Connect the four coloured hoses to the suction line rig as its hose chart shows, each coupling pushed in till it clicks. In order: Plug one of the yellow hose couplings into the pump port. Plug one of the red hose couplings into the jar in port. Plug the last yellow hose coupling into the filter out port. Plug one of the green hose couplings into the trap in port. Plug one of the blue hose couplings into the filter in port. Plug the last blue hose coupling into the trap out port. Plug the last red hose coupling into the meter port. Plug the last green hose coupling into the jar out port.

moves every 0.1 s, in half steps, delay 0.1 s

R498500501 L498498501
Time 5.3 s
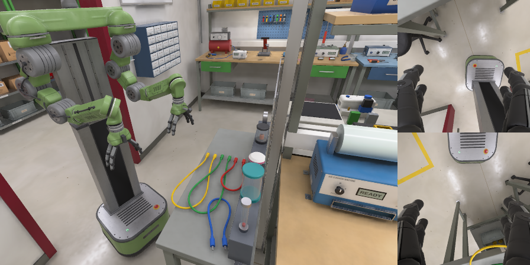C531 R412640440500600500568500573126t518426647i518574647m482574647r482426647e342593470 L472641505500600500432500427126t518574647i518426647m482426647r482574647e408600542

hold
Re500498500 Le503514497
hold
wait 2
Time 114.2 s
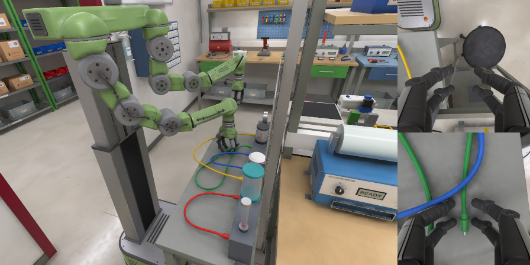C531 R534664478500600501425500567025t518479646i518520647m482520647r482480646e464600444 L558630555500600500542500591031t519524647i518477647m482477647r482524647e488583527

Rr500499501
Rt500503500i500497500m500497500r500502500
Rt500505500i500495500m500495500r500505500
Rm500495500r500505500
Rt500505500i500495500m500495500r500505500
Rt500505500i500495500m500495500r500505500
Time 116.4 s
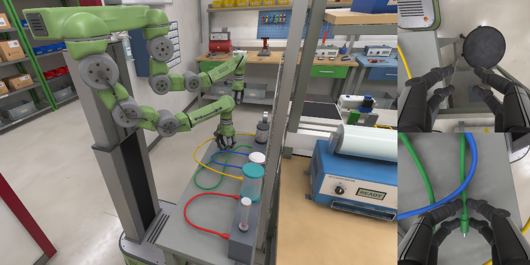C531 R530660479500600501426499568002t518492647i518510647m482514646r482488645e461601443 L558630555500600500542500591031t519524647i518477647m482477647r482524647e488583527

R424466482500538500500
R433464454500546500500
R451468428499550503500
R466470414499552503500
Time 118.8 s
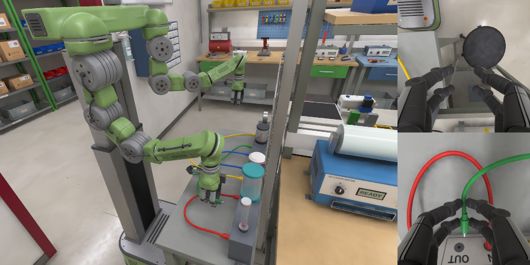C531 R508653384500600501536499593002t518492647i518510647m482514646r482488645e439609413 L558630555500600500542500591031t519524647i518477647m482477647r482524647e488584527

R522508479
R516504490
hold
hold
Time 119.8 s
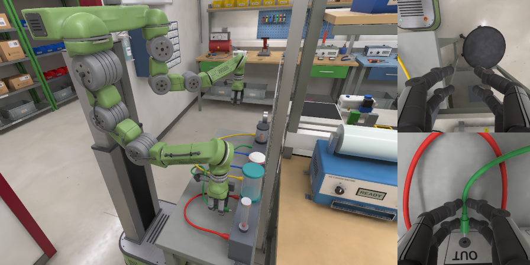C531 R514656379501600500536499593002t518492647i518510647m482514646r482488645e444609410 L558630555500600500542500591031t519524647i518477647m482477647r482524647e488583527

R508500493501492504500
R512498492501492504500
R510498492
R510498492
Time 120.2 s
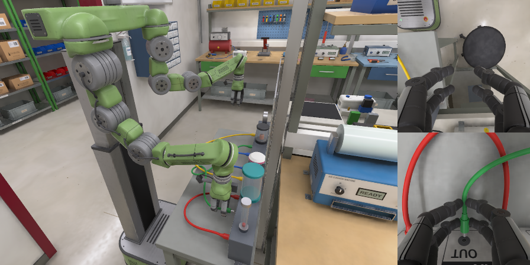C531 R516656378498600501532499595002t518492647i518510647m482514646r482488645e447607409 L558630555500600500542500591031t519524647i518477647m482477647r482524647e488583527

R511500494
R513498493
R511498496
R505498496
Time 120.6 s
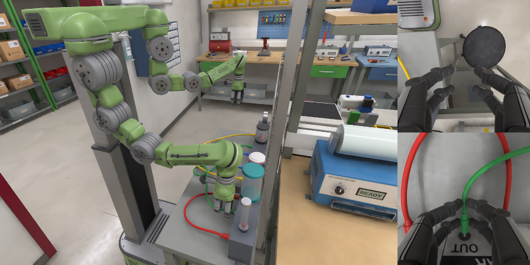C531 R518656376498600501532499595002t518492647i518510647m482514646r482488645e450606407 L558630555500600500542500591031t519524647i518477647m482477647r482524647e488583527

R503498497
hold
hold
R507496495
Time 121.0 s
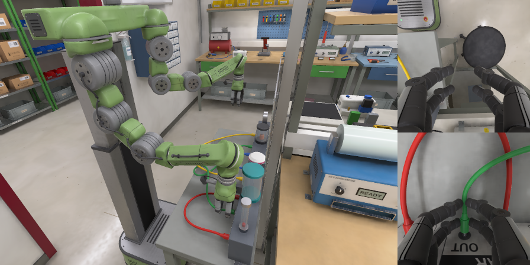C531 R519656376498600501532499595002t518492647i518510647m482514646r482488645e451606407 L558630555500600500542500591031t519524647i518477647m482477647r482524647e488583527

R513494493
R516492492
R516492492
R520492491
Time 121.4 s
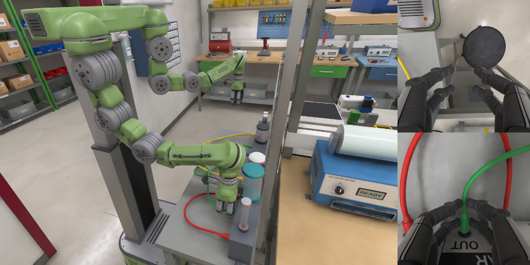C531 R520656376497600502532499595002t518492647i518510647m482514646r482488645e452606406 L558630555500600500542500591031t519524647i518477647m482477647r482524647e488583527

R522492490
R522492490
hold
hold
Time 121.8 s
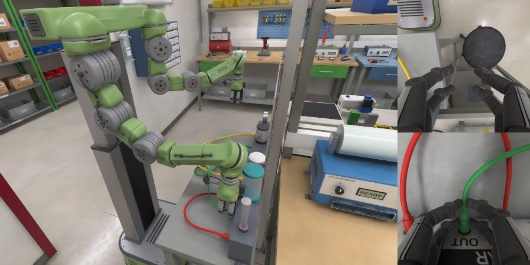C531 R521656376497600502532499595002t518492647i518510647m482514646r482488645e454605405 L557630555500600500542500591031t519524647i518477647m482477647r482524647e488583527

hold
R507494495
R501496497
R497498499
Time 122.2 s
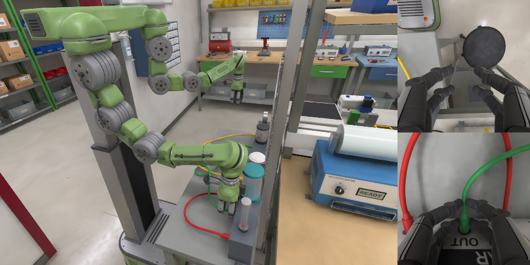C531 R521656376498600501532499595002t518492647i518510647m482514646r482488645e453605406 L558630555500600500542500591031t519524647i518477647m482477647r482524647e488583527

R494500502
hold
hold
R496500501500500500500t500539470i500448453m500451460r500548460
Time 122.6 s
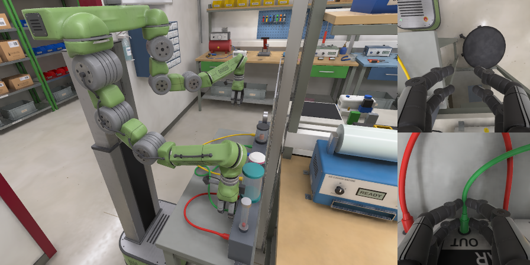C531 R521656376498600501532500595002t518492647i518510647m482513646r482488645e452606406 L558630555500600500542500591031t519524647i518477647m482477647r482524647e488583527

R498500501t500528481i500459469m500461474r500537474
Rt500503495i500488491m500488494r500511494
R498498501t500484500i500513499m500510501r500488501
R494490500t500481500i500518500m500514501r500485501
R488476502t500482501i500519501m500515501r500485501
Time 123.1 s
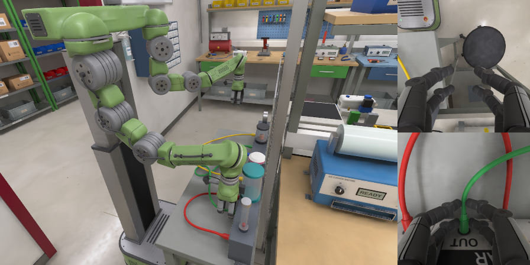C531 R521656376498600501532500595015t518484646i518515646m482517646r482483646e452605406 L558630555500600500542500591031t519524647i518477647m482477647r482524647e488584527

R482452502t500493500i500509500m500508500r500492500
R475434502t501500500i500502500m500502500r500498500
R469414502t500502500i500499500m500499500r500501500
R459406504
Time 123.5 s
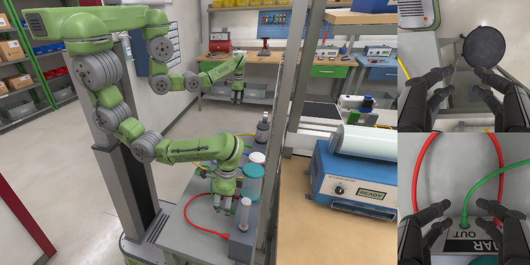C531 R518648376498600501532500595040t518472646i518528646m482528646r482472646e450604407 L558630555500600500542500591031t519524647i518477647m482477647r482524647e488583527

R444418503i500499500
R429440504
R425466503
R431486503
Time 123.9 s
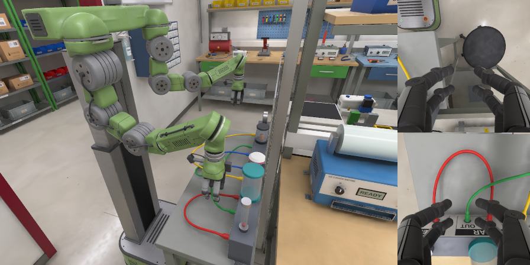C531 R507631377499600501532500595037t518474646i518527646m482527646r482473646e443596409 L558630555500600500542500591031t519524647i518477647m482477647r482524647e488583527

R450498503
R469502502
R485502501
R493500498
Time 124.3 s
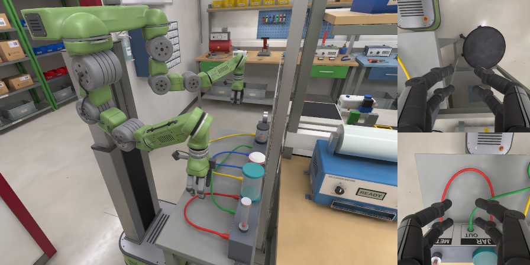C531 R497630378499600501532500595037t518474646i518527646m482527646r482473646e435594412 L558630555500600500542500591031t519524647i518477647m482477647r482524647e488583527

hold
hold
hold
hold
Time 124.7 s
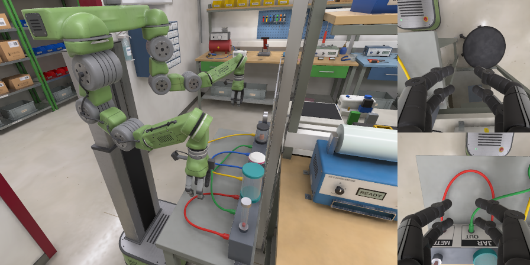C531 R496630378498600501532500595037t518474646i518527646m482527646r482473646e434594413 L558630555500600500542500591031t519524647i518477647m482477647r482524647e488583527

hold
hold
hold
hold
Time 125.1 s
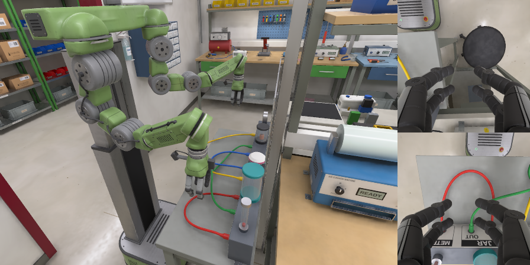C531 R496630378498600501532500595037t518474646i518527646m482527646r482473646e434594413 L558630555500600500542500591031t519524647i518477647m482477647r482524647e488583527

hold
hold
hold
hold
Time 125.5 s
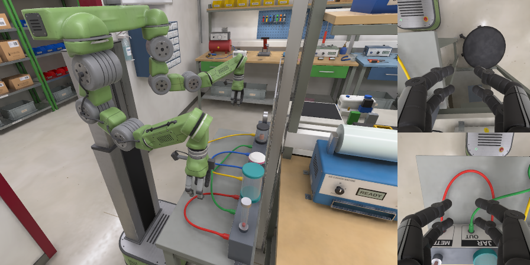C531 R496630378498600501532500595037t518474646i518527646m482527646r482473646e434594413 L558630555500600500542500591031t519524647i518477647m482477647r482524647e488583527

done
